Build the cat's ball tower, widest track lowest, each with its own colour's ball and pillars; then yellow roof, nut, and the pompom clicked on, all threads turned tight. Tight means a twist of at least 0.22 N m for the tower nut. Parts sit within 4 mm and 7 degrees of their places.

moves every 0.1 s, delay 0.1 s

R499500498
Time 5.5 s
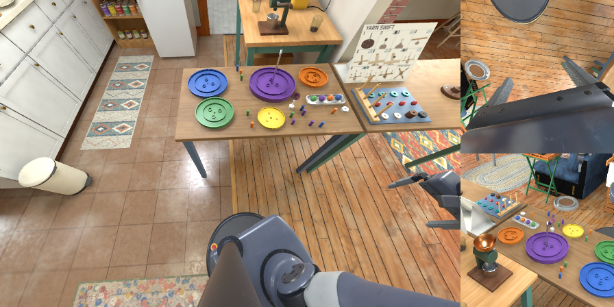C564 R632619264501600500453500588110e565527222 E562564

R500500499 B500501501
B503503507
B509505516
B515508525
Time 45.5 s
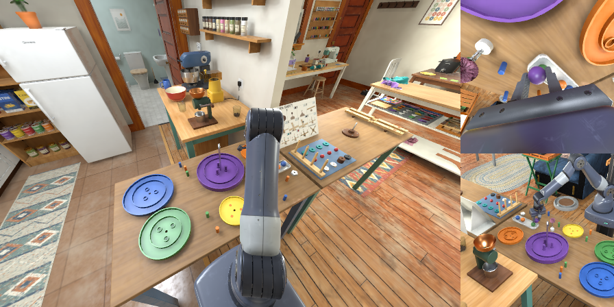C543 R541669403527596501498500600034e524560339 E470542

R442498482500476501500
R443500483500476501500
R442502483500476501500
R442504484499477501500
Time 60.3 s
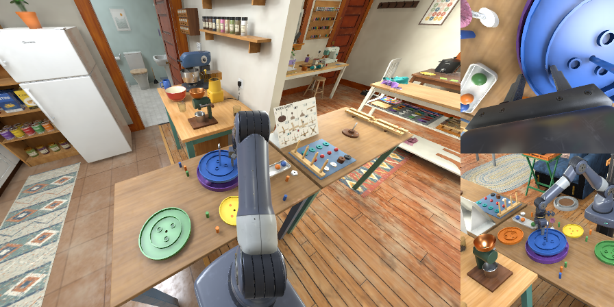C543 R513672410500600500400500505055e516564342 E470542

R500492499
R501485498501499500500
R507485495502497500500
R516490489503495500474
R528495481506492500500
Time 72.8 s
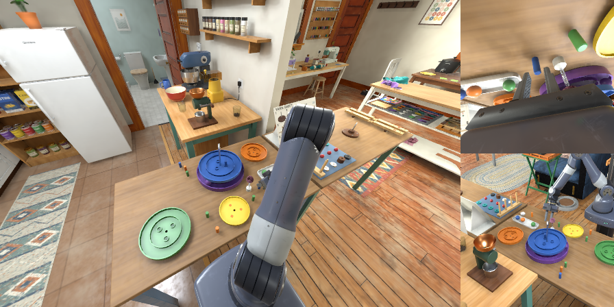C543 R543679381469587539421500439029e545553325 E470542

R498510501
R499505501
hold
hold
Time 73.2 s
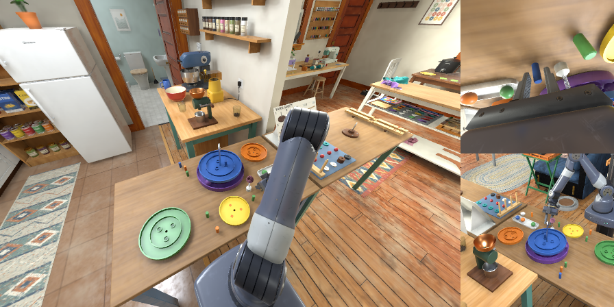C543 R542684382469587539421500439029e546556329 E470542

R500500499500500500471
hold
hold
hold
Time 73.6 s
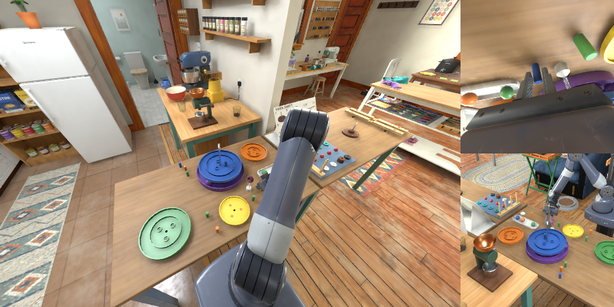C543 R542685382469587539421500439017e546556329 E470542

hold
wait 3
R500489500
R499478502500501500500
R496466508499505499500
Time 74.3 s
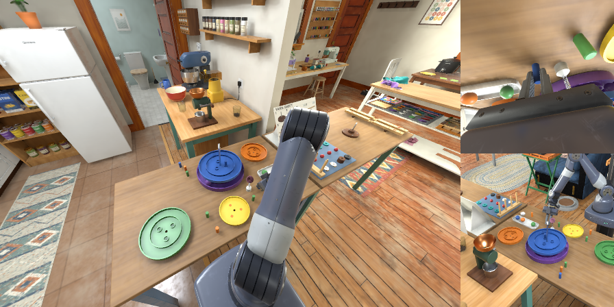C543 R542683382469587539421500439014e546555328 E470542

R491459515498510498500
R481460521497515498500
R472465524497519498500
R465473523497520499500
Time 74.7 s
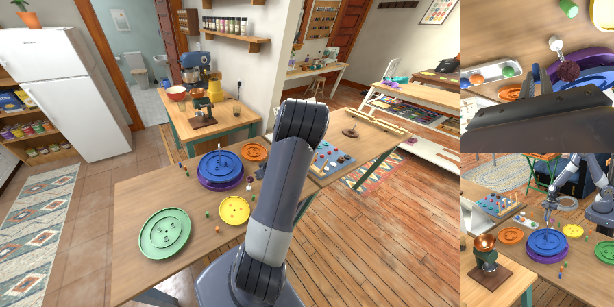C543 R538667388477588541413500450014e536546319 E470542

R462482519498519500500
R460487517499518500500
R457491514500518500500
R455495512501517501500
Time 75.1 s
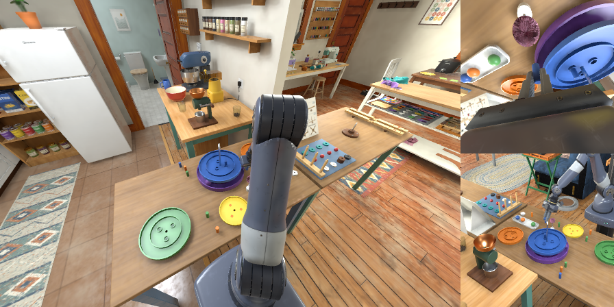C543 R522658396490590542403500476014e523543316 E470542

R453499511502517501500
R452502509502516501500
R452503508503516500500
R453507507503515500500
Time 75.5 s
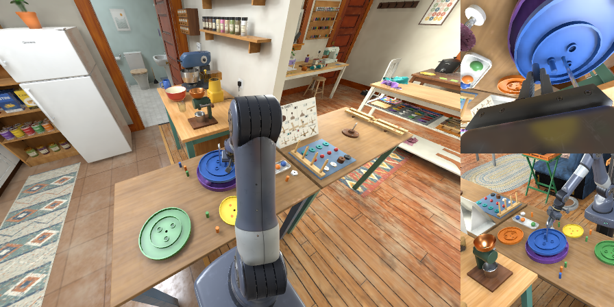C543 R502657401500589545400500500014e512544318 E470542

R457509507503513500500
R470511506503509500500
R483509504502505500500
R494505502501503501500
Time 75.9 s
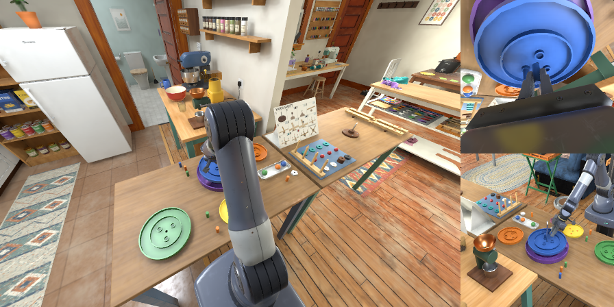C543 R484661405510587548402501519014e500549323 E470542

hold
hold
hold
hold
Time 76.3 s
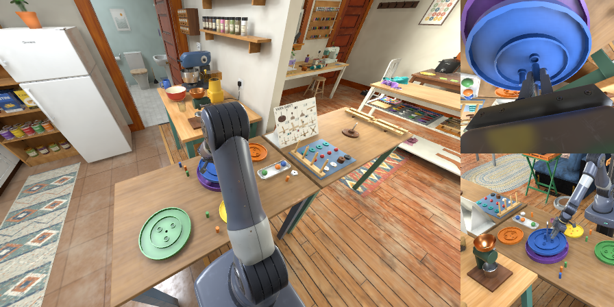C543 R482663405510587549402500521014e498550324 E470542

hold
R501499499
R502499499
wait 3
R499502499
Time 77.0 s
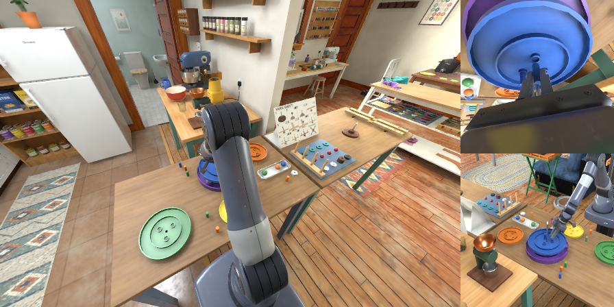C543 R483663405510587549402500521014e498550324 E470542

R498505498
R498507499
R500506499
R501506500
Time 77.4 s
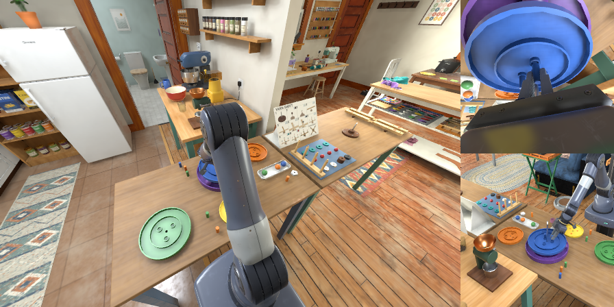C543 R482665405510587549402500521014e498551325 E470542

R501506499
R500505499
R500504499
hold
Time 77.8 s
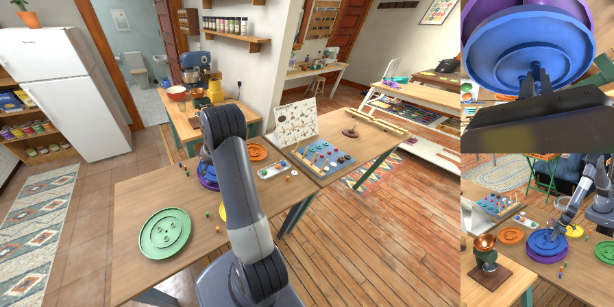C543 R482667405511587549402500521014e497552326 E470542

hold
hold
R501500500500500500512
hold
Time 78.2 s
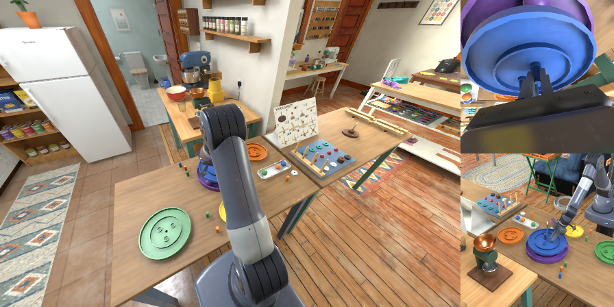C543 R482668405511587549402500521014e497553326 E470542

hold
hold
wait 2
R500491496
R499484493
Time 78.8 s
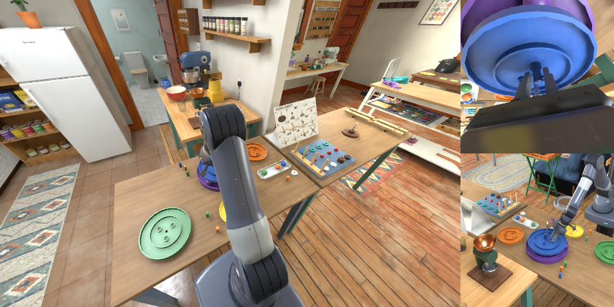C543 R482668405511587549402500521026e497553326 E470542

R498482492
R496485493
R488491498500501500500
R478496504501502499500
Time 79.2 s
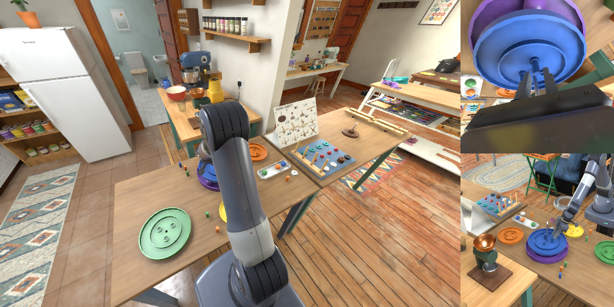C543 R480661402511586549402500522026e498549322 E470542

R466501509502503499500
R455504512503504499503
R449507515503504499500
R447508516504504499500
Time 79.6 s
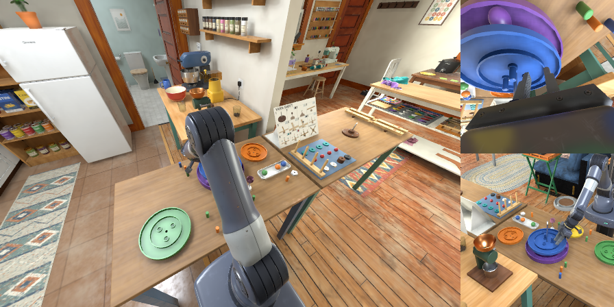C543 R464662407514585551404500527029e489553324 E470542

R448508516504504499500
R447510515505504499500
R449512515505504499500
R450513515505504499500
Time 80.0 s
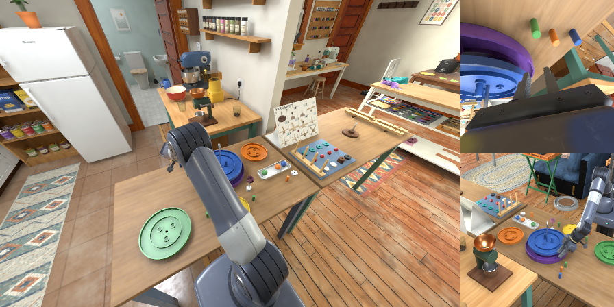C543 R440666414520581555406500533029e475567328 E470542

R455514515505503499500
R461515514504502499500
R474513511503501499500
R486511507502501500500
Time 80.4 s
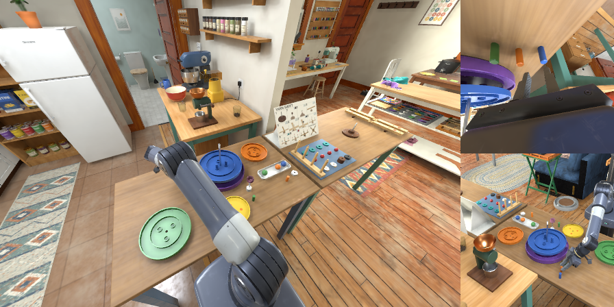C543 R422673420524578558407501537029e462586332 E470542

R496506504
R500502501
hold
hold
R502508503
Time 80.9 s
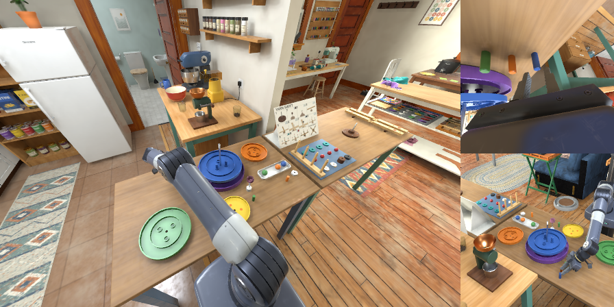C543 R420675421524577559408500538029e459593333 E470542

R503517506
R503519507
R503514505
R503508502
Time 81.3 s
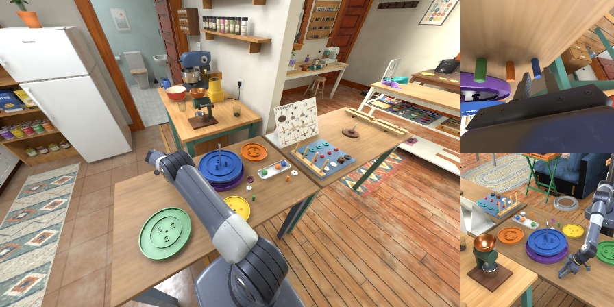C543 R420681423524577559408500538029e458597335 E470542

hold
hold
R501499500500500500471
hold
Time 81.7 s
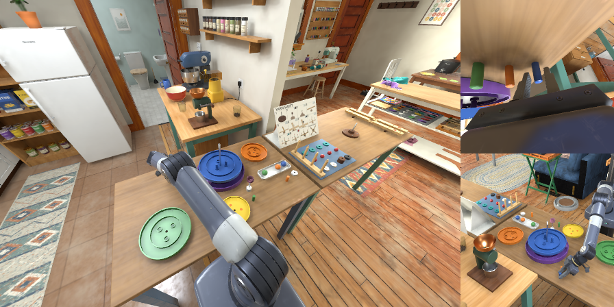C543 R421683424524577559408500538029e458599335 E470542

hold
hold
hold
hold
R501491499
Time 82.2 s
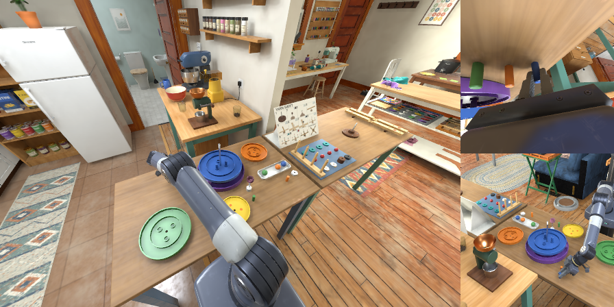C543 R421683424524577559408500538014e458599336 E470542

R503483499500501500500
R513474499500506500500
R525471499500511500500
R538468498500517500500
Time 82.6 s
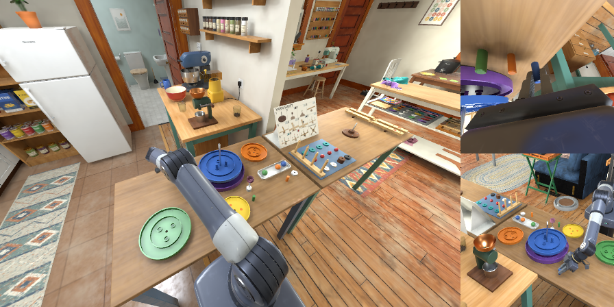C543 R424675424528577558410500543014e460595335 E470542

R547469496500522500500
R553472496500525500500
R555476495500526499500
R556481495500527499500
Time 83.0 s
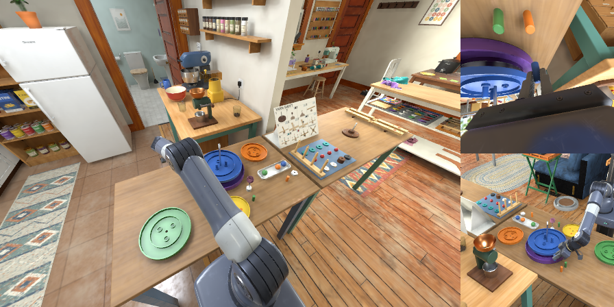C543 R444663423544577546428500570014e466585336 E470542

R555486494500527499500
R556490494500527500500
R555495495500526500500
R551501495500523500500
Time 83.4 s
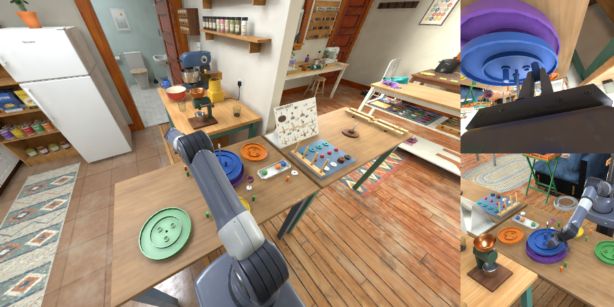C543 R468658420559577525461499592014e474581339 E470542

R543507496500519499500
R531509497500513499500
R518510498500507500500
R508506499
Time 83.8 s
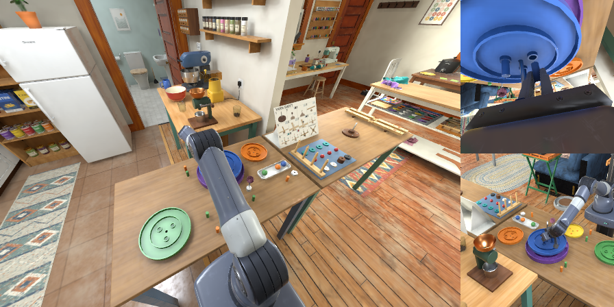C543 R484661419564576510485500599014e482582344 E470542

R502501499
hold
hold
R499501499
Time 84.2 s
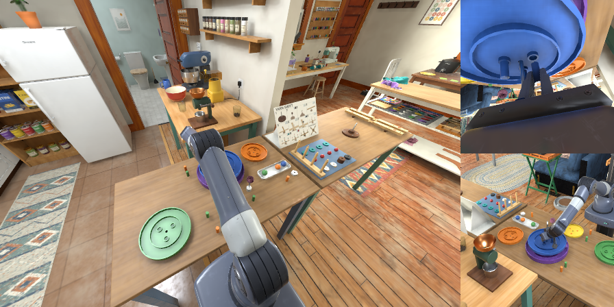C543 R485662419564577509486500599014e482582345 E470542

R498503499
R498505499
R500506499
R501506499
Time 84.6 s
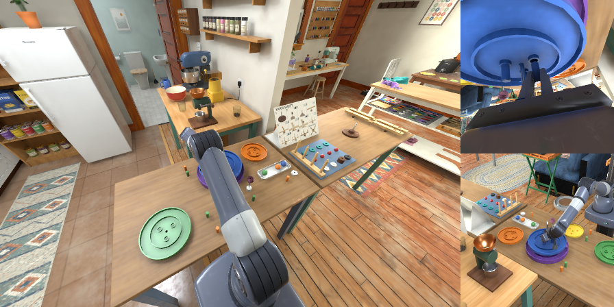C543 R484664419564577509486500599014e482583345 E470542

R501506499
R501505500
R501504500
hold
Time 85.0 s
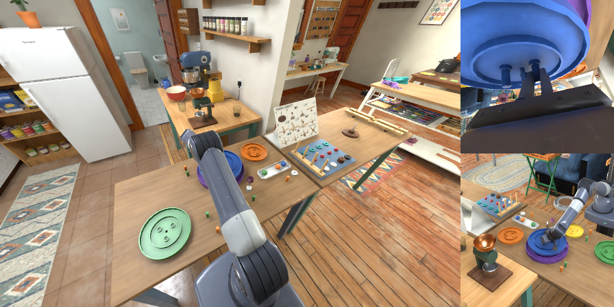C543 R484667419564577509486500599014e482585346 E470542

hold
R500500499500500500512
hold
hold
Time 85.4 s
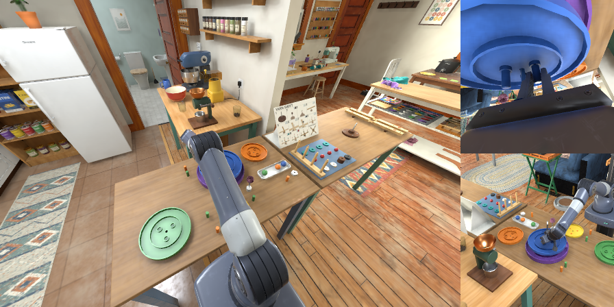C543 R484667419564576509486500599022e481585346 E470542

hold
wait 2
R496491499
R491481499
R489471500500499501500
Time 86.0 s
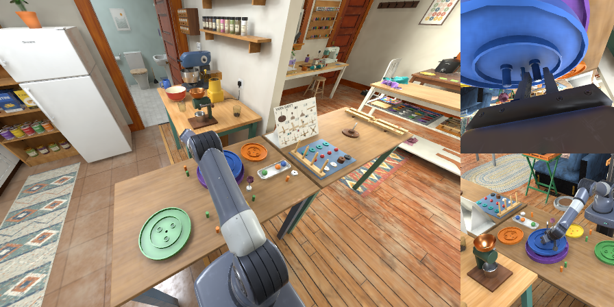C543 R483665419564577509486500599026e481585346 E470542

R492464504499497502519
R506459513499493505500
R523459520498488508500
R539466522497485509500
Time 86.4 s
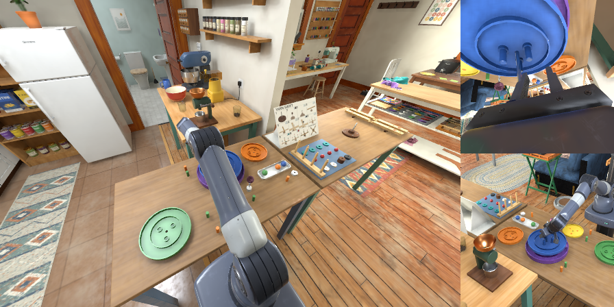C543 R483649422559580513478500598041e483579343 E470542

R547475520497483509500
R554484517497482509500
R557490513497481508500
R557497509497482507500
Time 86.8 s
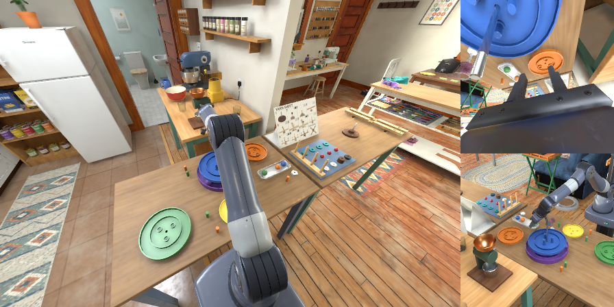C543 R503640431543587522454500589045e498566341 E470542

R557502506497482506500
R558507503496482505500
R558510500496483504500
R557514497496483504500
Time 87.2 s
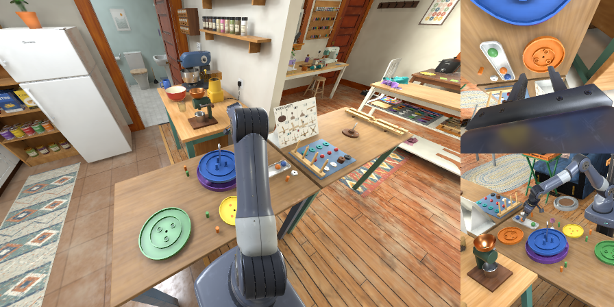C543 R528642433529592527432500573045e514560338 E470542

R557516495497483504500
R556519493497484503500
R554521492497484502500
R554524491497484501500
